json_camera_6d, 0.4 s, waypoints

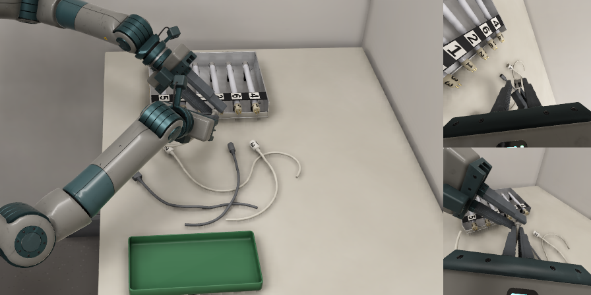R -25 -65 1625, 37 -7 93, 88 33 -33, 7. L -14 -87 1644, 73 67 15, 55 -43 -72, 31. Camera 1102, 5 -76 -65
{"right": {"position": [-0.025, -0.065, 1.625], "rotation": [0.286, -0.941, -0.183, 0.885, 0.332, -0.328], "gripper": 0.007}, "left": {"position": [-0.014, -0.087, 1.644], "rotation": [0.419, -0.604, 0.678, 0.545, -0.429, -0.720], "gripper": 0.031}}

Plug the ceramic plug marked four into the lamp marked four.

{"right": {"position": [-0.026, -0.065, 1.625], "rotation": [0.285, -0.941, -0.184, 0.885, 0.332, -0.328], "gripper": 0.000}, "left": {"position": [-0.013, -0.086, 1.644], "rotation": [0.419, -0.604, 0.678, 0.545, -0.430, -0.720], "gripper": 0.000}}
